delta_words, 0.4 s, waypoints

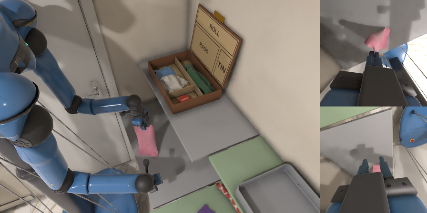R -82 1074 437, 14 90 40, -93 26 -26, 35. L -144 997 716, 10 99 5, -32 8 -94, 4. Base. Camera 1196, -4 75 65, 100 5 0

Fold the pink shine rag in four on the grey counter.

R tipright 1 L up 20 away 15 tipaway 2 cw 14 tipright 1 close 4 B500500500
